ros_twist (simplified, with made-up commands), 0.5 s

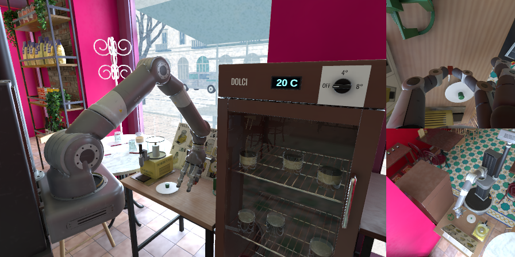R 613 152 78, -10 4 -99, -96 -27 8, 7, tips 0 -17 175, 30 95 176, 0 13 177, -30 100 175. Base. Camera -32 -650 639, 60 76 -26, 78 -62 -1

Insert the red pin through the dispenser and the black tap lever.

twist: {linear: {x: -0.005, y: 0.007, z: 0.043}, angular: {x: 0.00, y: 0.00, z: 0.00}}
gripper: {position: 0.000}
thumb: {thumb_x: 0.000, thumb_y: 0.000, thumb_z: 0.000}
index: {index_x: 0.000, index_y: 0.000, index_z: 0.000}
middle: {middle_x: 0.000, middle_y: 0.000, middle_z: 0.000}
ring: {ring_x: 0.000, ring_y: 0.000, ring_z: 0.000}
cmd_vel: {linear: {x: 0.000, y: 0.000}, angular: {z: 0.000}}
